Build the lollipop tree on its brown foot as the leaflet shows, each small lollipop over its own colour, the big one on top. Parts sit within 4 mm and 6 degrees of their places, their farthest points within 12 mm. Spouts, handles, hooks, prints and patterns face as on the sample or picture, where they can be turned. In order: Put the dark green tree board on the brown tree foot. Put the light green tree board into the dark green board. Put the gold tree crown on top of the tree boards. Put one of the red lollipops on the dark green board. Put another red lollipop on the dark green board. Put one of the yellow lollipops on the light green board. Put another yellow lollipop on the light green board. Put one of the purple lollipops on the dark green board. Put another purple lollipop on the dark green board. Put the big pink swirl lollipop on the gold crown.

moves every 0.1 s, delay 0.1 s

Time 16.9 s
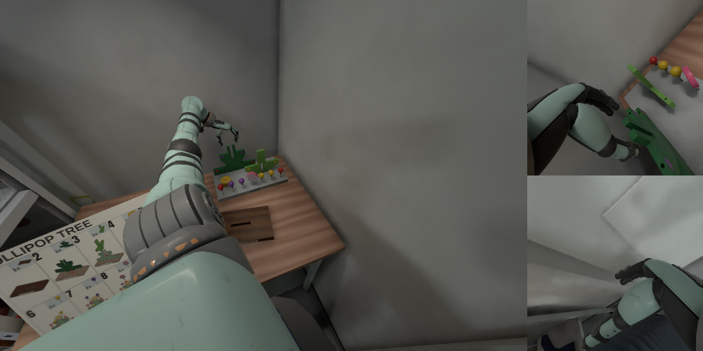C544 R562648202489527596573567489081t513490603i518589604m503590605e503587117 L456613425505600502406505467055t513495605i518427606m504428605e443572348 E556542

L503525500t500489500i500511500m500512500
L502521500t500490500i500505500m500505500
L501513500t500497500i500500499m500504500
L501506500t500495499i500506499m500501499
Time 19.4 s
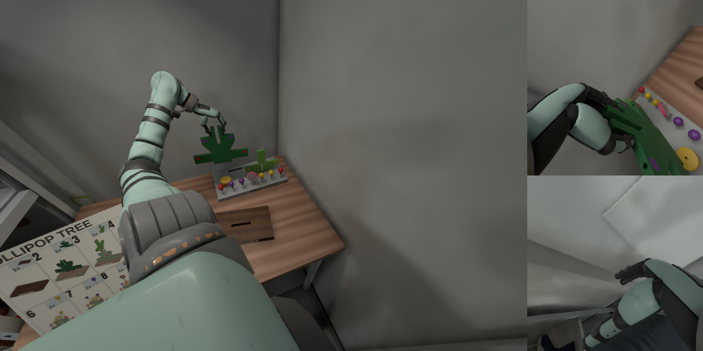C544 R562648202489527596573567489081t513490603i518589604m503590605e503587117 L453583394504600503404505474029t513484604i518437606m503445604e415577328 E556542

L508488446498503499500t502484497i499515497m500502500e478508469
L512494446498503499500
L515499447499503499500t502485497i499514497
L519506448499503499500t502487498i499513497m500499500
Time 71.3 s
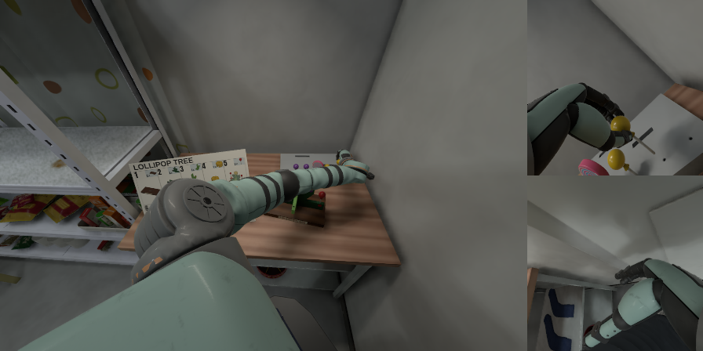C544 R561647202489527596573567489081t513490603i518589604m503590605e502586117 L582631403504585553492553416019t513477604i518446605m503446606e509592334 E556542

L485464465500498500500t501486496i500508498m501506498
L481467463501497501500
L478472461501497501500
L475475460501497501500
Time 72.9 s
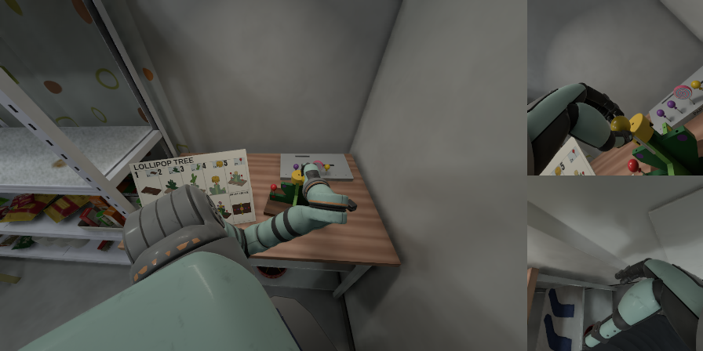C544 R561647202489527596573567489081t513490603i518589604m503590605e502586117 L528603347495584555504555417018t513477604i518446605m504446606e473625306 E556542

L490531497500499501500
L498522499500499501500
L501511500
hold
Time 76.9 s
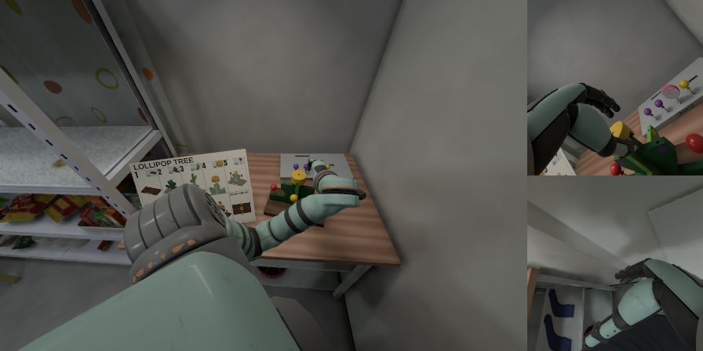C544 R561646202489527596573567489081t513490603i518589604m503590605e501586117 L540605357495589545508545411047t513491605i518431605m503431605e486623308 E556542

L533503545496501498500e520477531
L532507545496501498500e517475530
L531512545496501499500e515473529
L530516545496501499500e514472527
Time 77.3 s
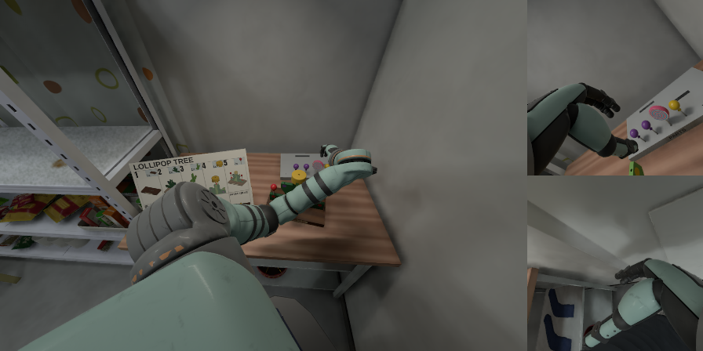C544 R561646202489527596573567489081t513490603i518589604m503590605e501586117 L556607376496592539508539408047t513491605i518431605m503431605e496613321 E556542

L526523544496501498500e513473524
L522529541496501498500e512474520
L515534535496500498500
L508536528496500498500
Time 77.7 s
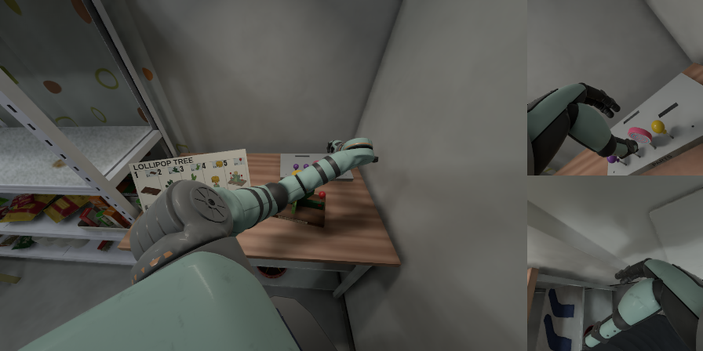C544 R561647202489527596573567489081t513490603i518589604m503590605e501586117 L569620396497595532508532406047t513491605i518431605m503431605e505598332 E556542

L503530519
L499521511
L498511505
hold
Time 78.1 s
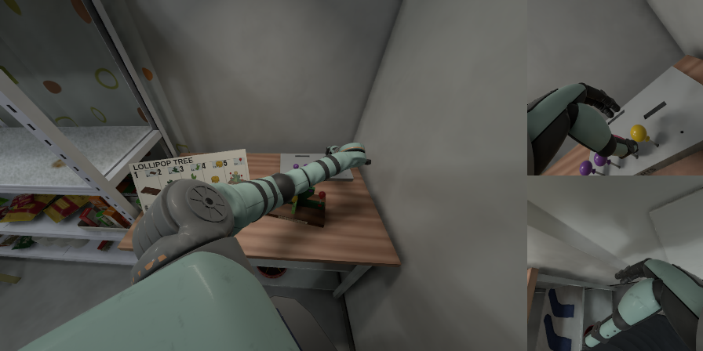C544 R561647202489527596573567489081t513490603i518589604m503590605e501586117 L571631403497596529508529405047t513491605i518431605m503431605e507595333 E556542

hold
hold
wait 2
L498498499
hold
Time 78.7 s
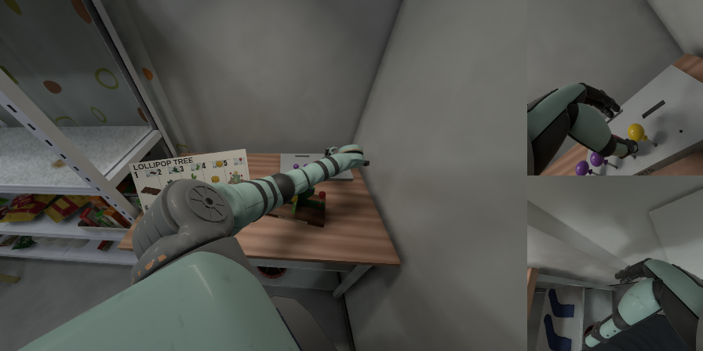C544 R561647202489527596573567489081t513490603i518589604m503590605e501586117 L571632403498596529508529405047t513491605i518431605m503431605e507595333 E556542

hold
hold
L499505501t500494500i500505500m500505500
L499512503500500501500
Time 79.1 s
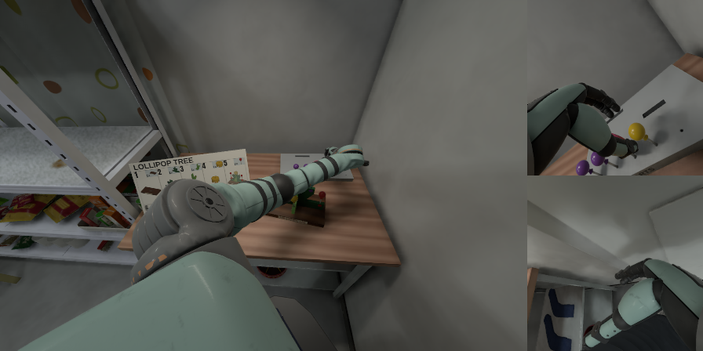C544 R561647202489527596573567489081t513490603i518589604m503590605e501586117 L570632403498596529508529405047t513490605i518431605m503431605e507595333 E556542

L499515505i500505500m500505500
L499515505t500496500i500505500m500505500
L499512504t500496500i500505500m500504500
L499509503t500496500i500505500m500504500
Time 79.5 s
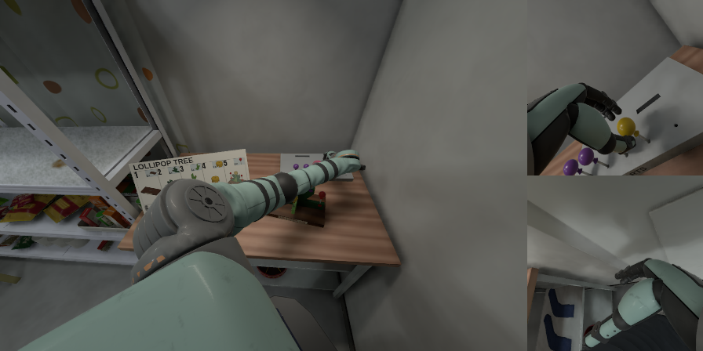C544 R561647202489527596573567489081t513490603i518589604m503590605e501586117 L570640405497596529508529405034t513484605i518438605m503438605e509594332 E556542

L499505501t500496500i500505500m500504500
Lt500495500i500505500m500504500
Lt500495500i500505500m500504500
Lt500495500i500505500m500504500
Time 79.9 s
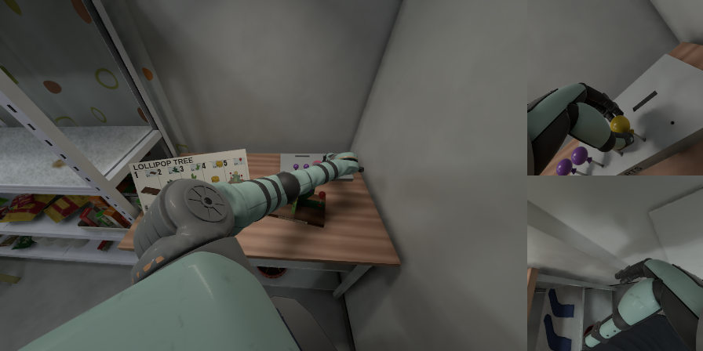C544 R561647202489527596573567489081t513490603i518589604m503590605e501586117 L570642406497596529508529405023t513479605i518444605m503442605e510593332 E556542

Lt499500500i499500500m500504500
Lm500504500
Lt500497499i500503499m500499500
Lt501490498i500506499m500500499
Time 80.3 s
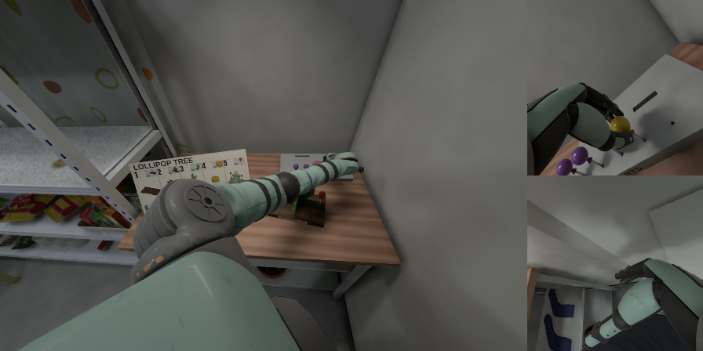C544 R561647202489527596573567489081t513490603i518589604m503590605e501586117 L570642406497596529508529405022t513480605i517444606m503446605e510593332 E556542

L499498500t501485496i500509498m500502499
L499497500t501484495i500510497m500504498
L499495500t501485496i499511497m500505499
L499488499t501486496
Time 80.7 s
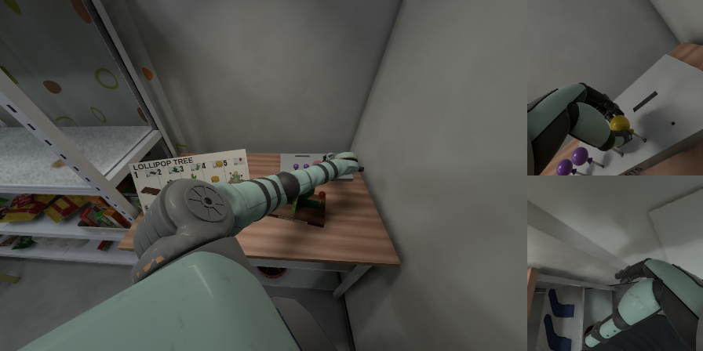C544 R561647202489527596573567489081t513490603i518589604m503590605e501586117 L570642406497596529508529405018t513476604i518445606m503445605e510593332 E556542

L499480499500501500500
L499473499500504500500
L498469499500508500500e480503510
L496468498500513500500e472504513
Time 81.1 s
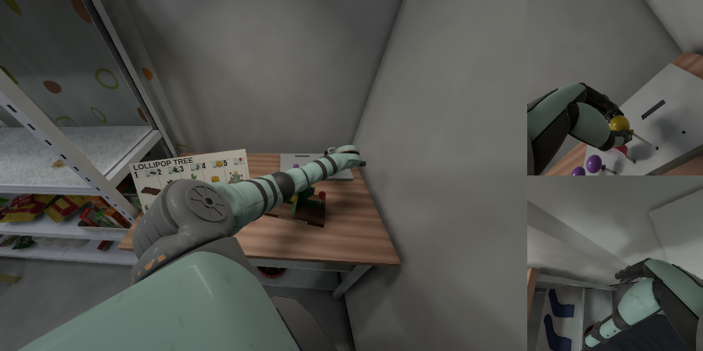C544 R561647202489527596573567489081t513490603i518589604m503590605e501586117 L570633406499596529504529404018t513476604i517445606m503445605e507594334 E556542

L494468496501517500500e468505513
L491469495501519500500e465503512
L488470493501520500500
L485472491500519499500
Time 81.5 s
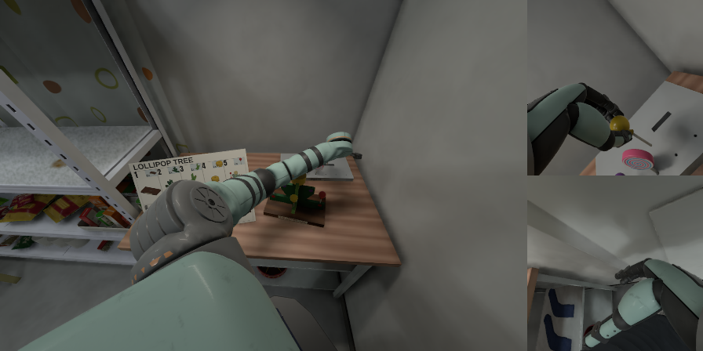C544 R561646202489527596573567489081t513490603i518589604m503590605e501586117 L567619404506595530479531407018t513476604i517445606m503445605e494596339 E556542

L483475489500519499500
L481477487501519500500
L479481485501519500500
L477484484500520500500
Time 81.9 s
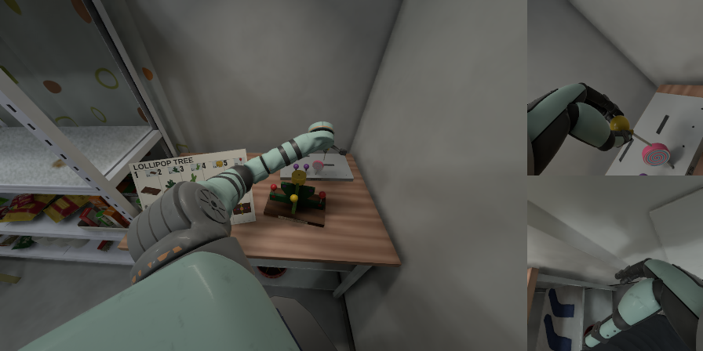C544 R561646202489527596573567489081t513490603i518589604m503590605e502586117 L560609399515595529453532418018t513476604i517445606m503445605e477595344 E556542

L475487484500520500500
L474490483500519500500
L474493483500519500500
L474496483500519500500
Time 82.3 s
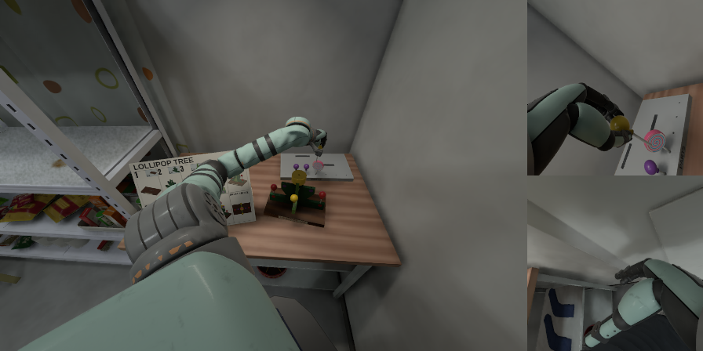C544 R561646202489527596573567489081t513490603i518589604m503590605e502586117 L550604391522594524431533436018t513476604i517445606m503445605e458590346 E556542

L475500483500519500500
L475504483500519500500
L476508484500519499500
L479514486500519499500
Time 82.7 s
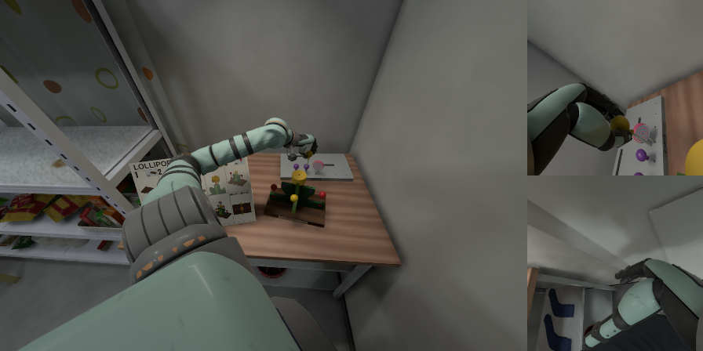C544 R561646202489527596573567489081t513490603i518589604m503590605e502586117 L539606384528594518415533459018t513476604i517445606m503445605e440583343 E556542

L483520490500517500500
L490521495500510500500
L497519498499504500500
L500511499
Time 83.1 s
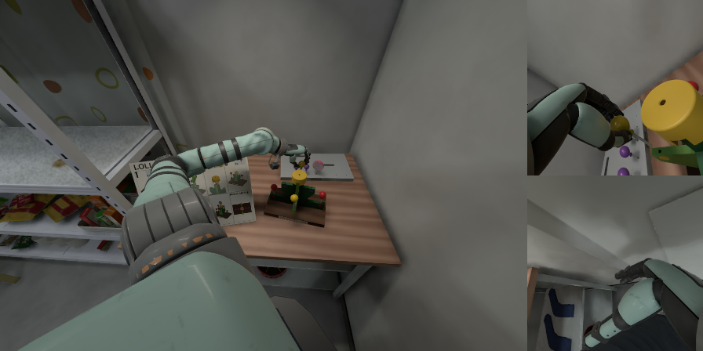C544 R562646202489527596573567489081t513490603i518589604m503590605e502586117 L533615379532594511409534477018t513476604i517445606m503445605e432581340 E556542

Lt502487497m501505498
hold
hold
hold
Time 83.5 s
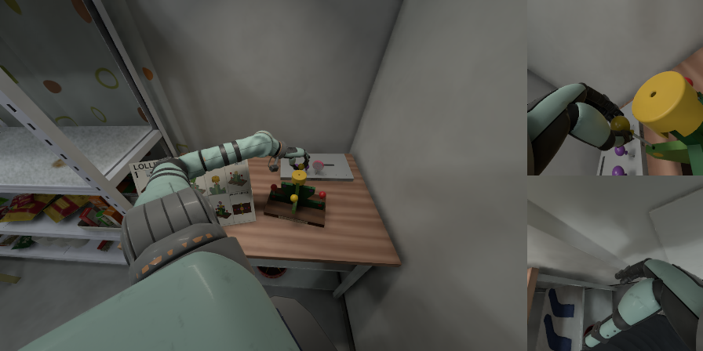C544 R561646202489527596573567489081t513490603i518589604m503590605e502586117 L533616380532594511409533477018t513477605i517446606m504446605e432582339 E556542

hold
hold
L502498500
hold
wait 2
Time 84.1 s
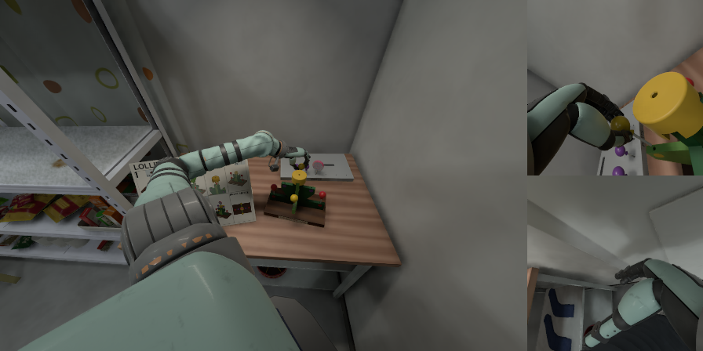C544 R561646202489527596573567489081t513490603i518589604m503590605e502586117 L533616380532594511409533477018t513477605i517446606m504446605e432582340 E556542

L500503499501500500500
L500506499502500500500
L501508500502500501500
L501508500501500502500
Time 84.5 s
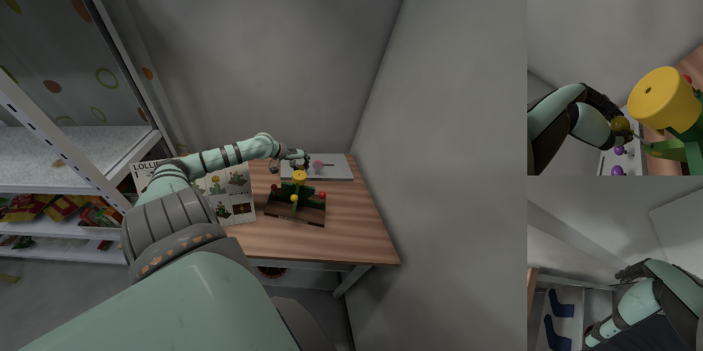C544 R561646202489527596573567489081t513490603i518589604m503590605e502586117 L533618380532594513409534478018t513477605i517446606m504446605e432583339 E556542

L502509499500500503500
L503508499501500503500
L502504499
hold
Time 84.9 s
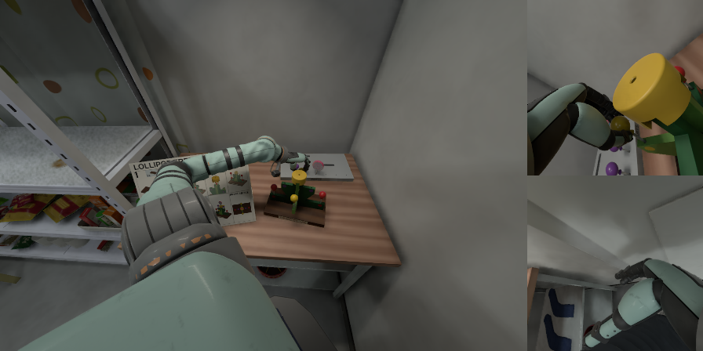C544 R561646202489527596573567489081t513490603i518589604m503590605e502586117 L533622380528595514407531478018t513477605i517446606m504446605e434585339 E556542

hold
hold
Lt501493498i500505498m500502499
L500499500500499500500t500499500i500501500m500501500
Lt500501500i500499500m500499500
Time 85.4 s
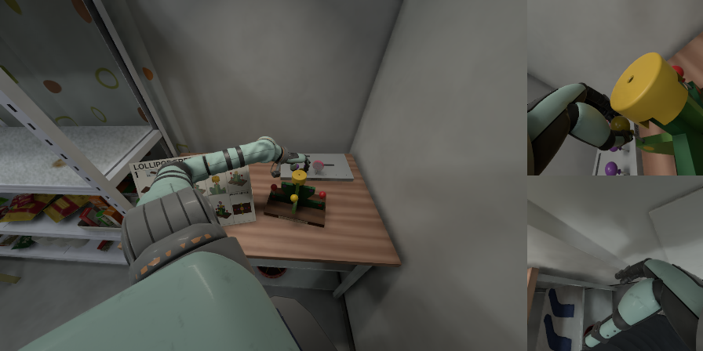C544 R561646202489527596573567489081t513490603i518589604m503590605e502586117 L533623380528595514407531478019t513477605i517446606m504446605e434585339 E556542

Lt500501500i500498500m500498500
Lt500502500i500498500m500497500
Lt500503500i500497500m500497500
Lt500507500i500492500m500492500
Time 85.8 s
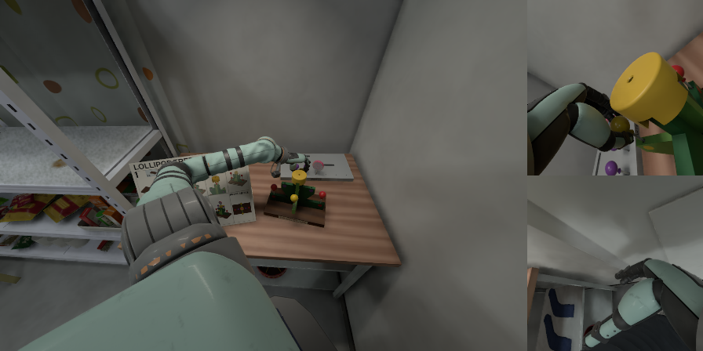C544 R561646202489527596573567489081t513490603i518589604m503590605e502586117 L533623380528595514408531477024t513480605i517443606m504443605e434585339 E556542

L501497499t500511499i500488499m500488500
L499490498
L496483498500499500500t500505500i500494500
L495476498499497501500i500498500
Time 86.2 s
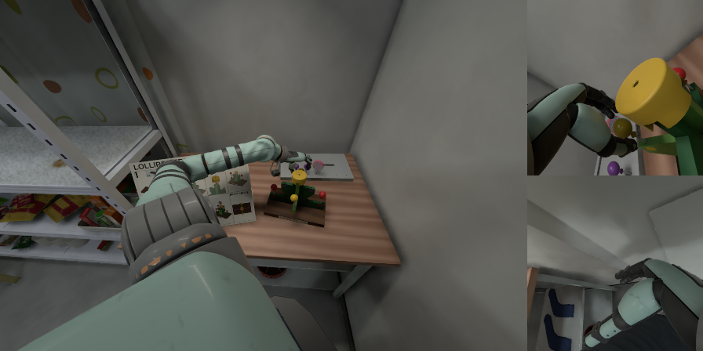C544 R561646202489527596573567489081t513490603i518589604m503590605e502586117 L532619379528595514408531477046t513490604i517431605m504431605e432583339 E556542

L496472502498494501500
L503476514497489502500
L511483525497485503500
L516493531496484503500
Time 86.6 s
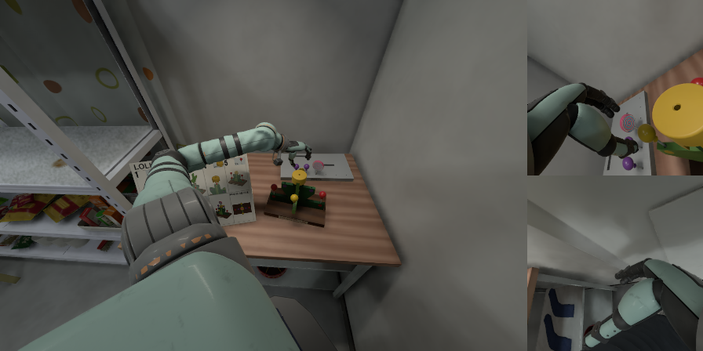C544 R562646202489527596573567489081t513490603i518589604m503590605e502586117 L533610384524596514411527464047t513491605i517431605m504431605e433577342 E556542

L518502532496484503500
L519510532496483504500
L518515530497483504500
L516520525497483503500
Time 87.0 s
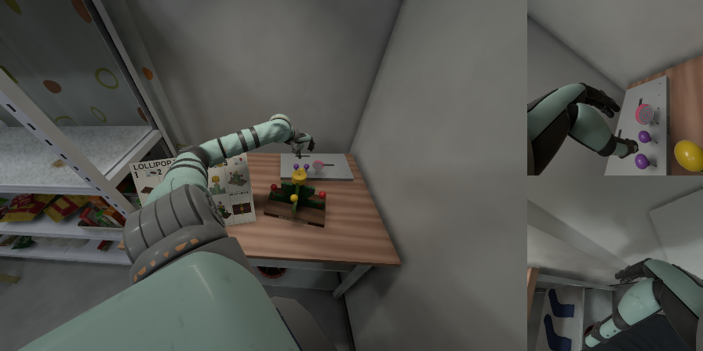C544 R561646202489527596573567489081t513490603i518589604m503590605e502586117 L540614399514598512423519439047t513491605i517431605m504431605e450580348 E556542

L513526520497483503500
L510530515497484503500
L508530510497486503500
L505525506498491502500
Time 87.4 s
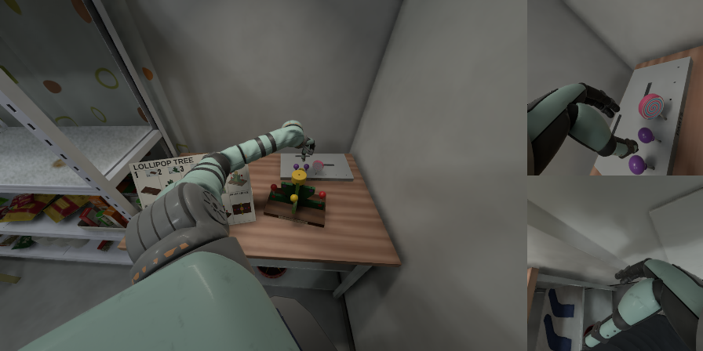C544 R561646202489527596573567489081t513490603i518589604m503590605e502586117 L545626406507599509439512421047t513490605i517431605m504431605e463587348 E556542

L502518502500496501500
L501509500
hold
hold
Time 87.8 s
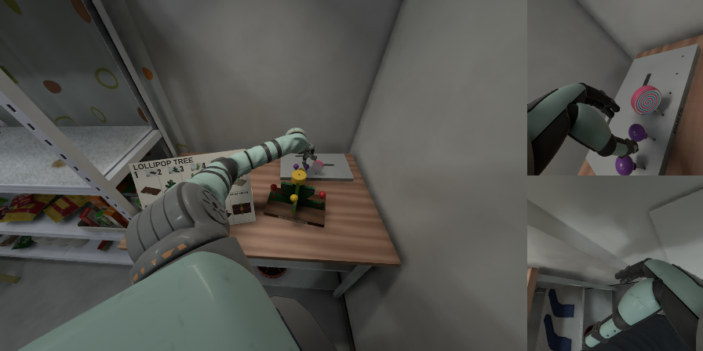C544 R561646202489527596573567489081t513490603i518589604m503590605e502586117 L545632407506599509442511419047t513491605i517431605m504431605e466590347 E556542

hold
hold
L500505499t500497500i500503500m500503500
L501512500499499500500t500495500i500505500m500505500
L501515501i500505500
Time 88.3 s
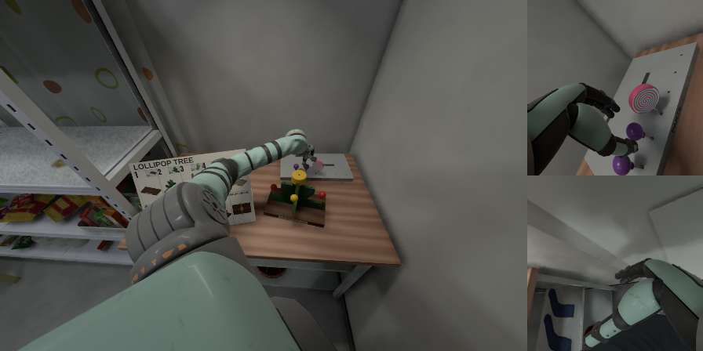C544 R561646202489527596573567489081t513490603i518589604m503590605e502586117 L546635407506599508443510419042t513488605i517433605m504433605e467591346 E556542

L501516501t500495500i500505500m500505500
L501514500t500496500i500505500m500505500
L500510500t500495500i500505500m500505500
L500505499t500495500i500505500m500505500
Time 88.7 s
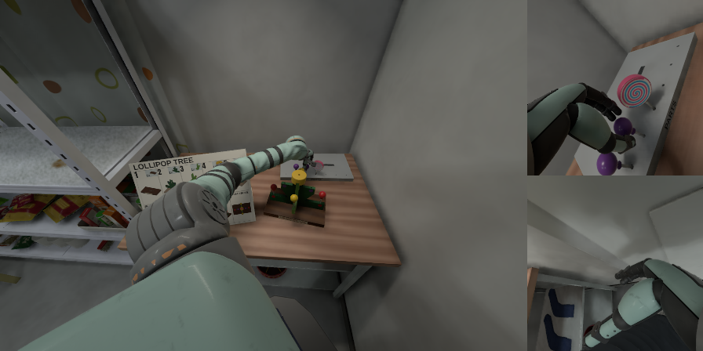C544 R561646202489527596573567489081t513490603i518589604m503590605e502586117 L546641408506599508443510419032t513484605i517439605m504439605e468593345 E556542

Lt500495500i500505500m500505500
Lt500495500i500505500m500505500
Lt500494500i500505500m500505500
Lt500499499i500501500m500501500
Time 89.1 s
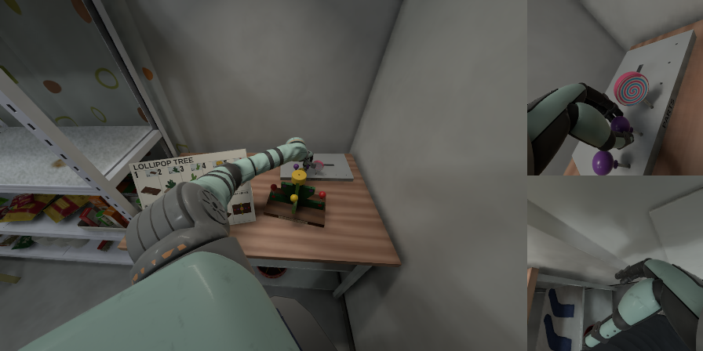C544 R561646202489527596573567489081t513490603i518589604m503590605e502586117 L546642408506599508443510419023t513479605i517444605m504444605e469593345 E556542

Lt500494498i500503499m500501499
Lt500488497i500506498m500503499
Lt501485496i500509497m500504498
hold
Lm500506498
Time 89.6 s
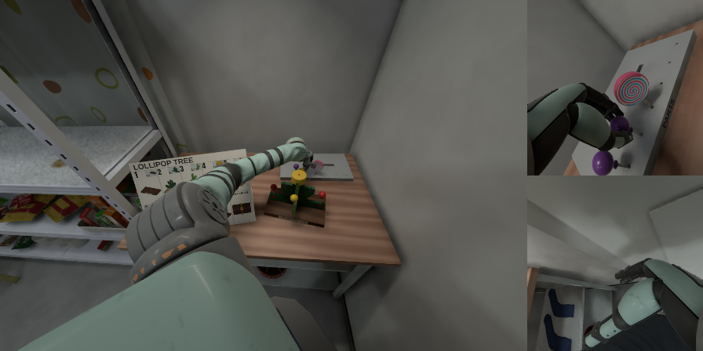C544 R561646202489527596573567489081t513490603i518589604m503590605e502586117 L546642408506599508443510419020t513477604i518445605m504444605e468593345 E556542

Li499509498
L499498499
hold
hold
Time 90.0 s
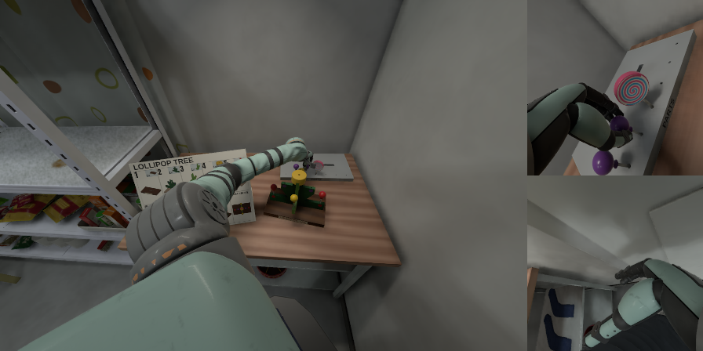C544 R561646202489527596573567489081t513490603i518589604m503590605e502586117 L546642408506599508443510419019t513477604i518445605m503445605e468593345 E556542

L500489499
L499479499
L499471497
L499465494500499501500
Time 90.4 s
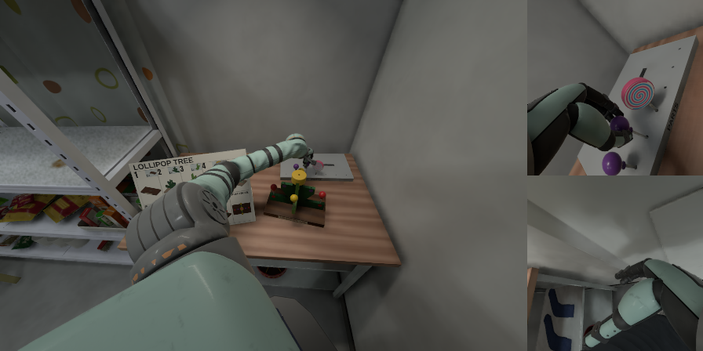C544 R561646202489527596573567489081t513490603i518589604m503590605e502586117 L546636408506599508443510419019t513477604i518445605m503445605e467592346 E556542

L499460484500497501500
L498458473501496501500
L496462463501496501500
L495467457501496502500
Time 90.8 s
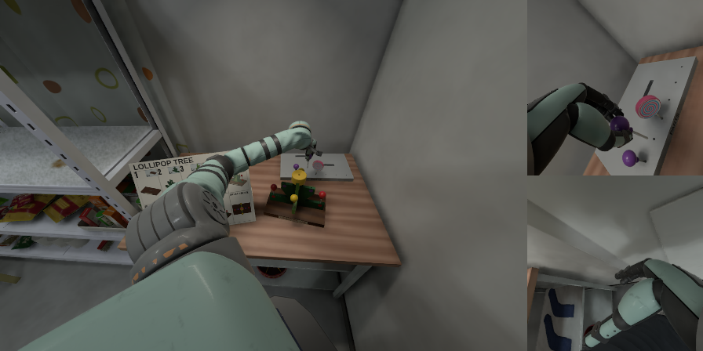C544 R561646202489527596573567489081t513490603i518589604m503590605e502586117 L545620399505599510446511416019t513477604i518445605m503445605e463588348 E556542

L495471454501496502500
L495475451500495502500
L495478450500495502500
L495482450500496501500
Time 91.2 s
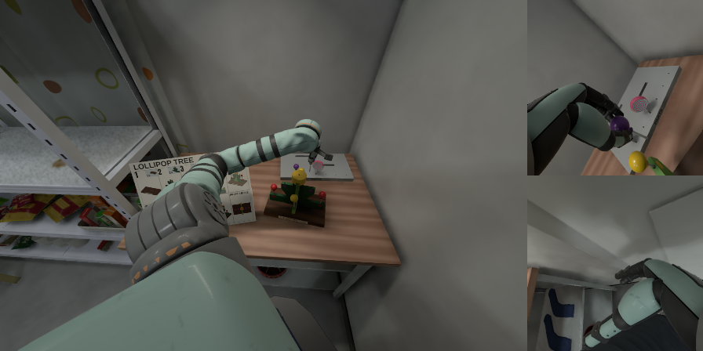C544 R561646202489527596573567489081t513490603i518589604m503590605e502586117 L542608379502599512452511413019t513477604i518445605m503445605e458586348 E556542

L496487454500496501500
L496493461500497502500
L498502475
L500509488
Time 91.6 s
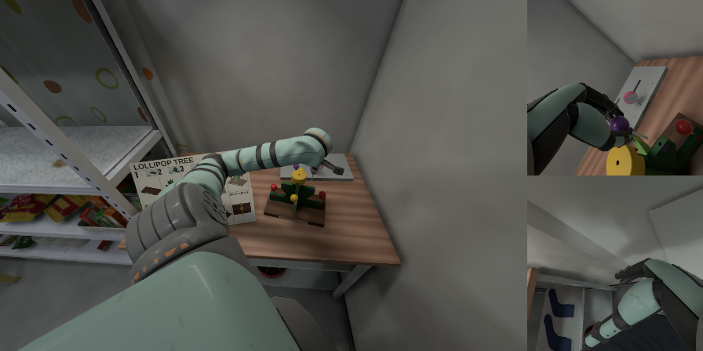C544 R561646202489527596573567489081t513490603i518589604m503590605e502586117 L540604361500599514456512411019t513477604i518445605m503445605e460586348 E556542

L500508496t499487496i500509497
hold
hold
hold
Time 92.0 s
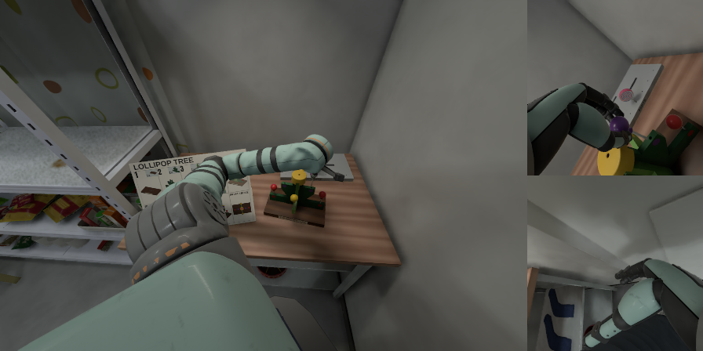C544 R561646202489527596573567489081t513490603i518589604m503590605e502586117 L540607359499599513456511411019t512477604i518446605m503445605e460588347 E556542

hold
Lt502487496
hold
hold
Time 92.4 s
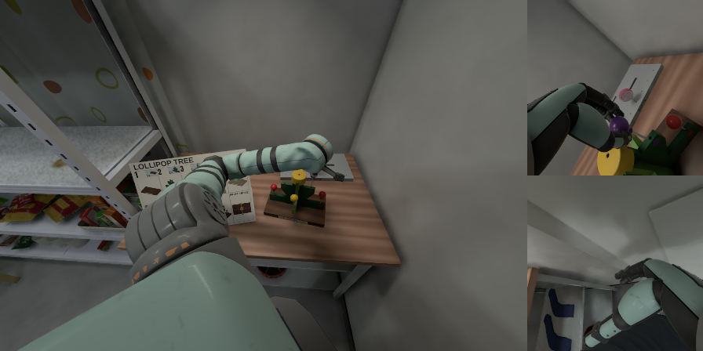C544 R561646202489527596573567489081t513490603i518589604m503590605e502586117 L540607359499599513456511411019t512477604i518446605m503445605e460588347 E556542

L501503499502500499500
L502506499504500498500
L501507499
L500508500500500499500
